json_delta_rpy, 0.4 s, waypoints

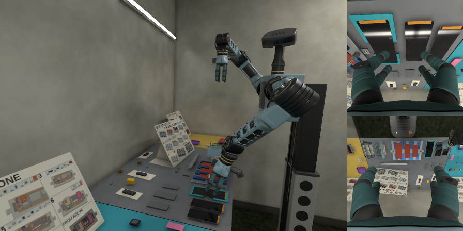R 347 30 573, 0 0 -100, 0 100 0, 112, tips 19 -66 131, 19 66 131, -19 66 131, -19 -66 131. L 333 359 82, 35 -2 -94, 4 100 0, 61, tips 18 39 131, 19 -39 131, -19 -38 131, -19 39 131. Base. Camera 264 1170 521, 30 -94 -15, -95 -31 2

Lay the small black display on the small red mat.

{"right": {"position": {"x": 0.1, "y": -0.1, "z": 0.0}, "rotation": {"roll": 0.0, "pitch": -0.1, "yaw": 0.0}}, "left": {"position": {"x": -15.6, "y": 109.7, "z": -5.2}, "rotation": {"roll": 0.2, "pitch": -0.5, "yaw": 2.8}, "thumb": {"thumb_x": 0.0, "thumb_y": 0.1, "thumb_z": 0.0}, "index": {"index_x": 0.0, "index_y": 0.5, "index_z": 0.0}, "middle": {"middle_x": 0.0, "middle_y": 0.5, "middle_z": 0.0}, "ring": {"ring_x": 0.0, "ring_y": -0.5, "ring_z": 0.0}}}
